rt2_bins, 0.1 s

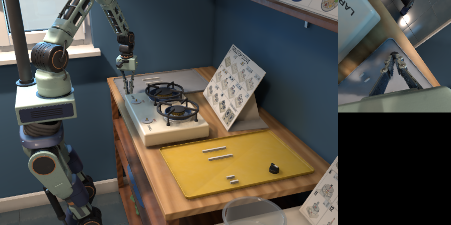R 392 329 870, 0 1 -100, -91 42 0, 9. Base. Camera 49 -1535 1667, 26 86 -44, 96 -29 -1

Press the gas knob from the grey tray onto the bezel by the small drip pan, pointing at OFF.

0 128 128 138 128 128 128 255 128 128 128
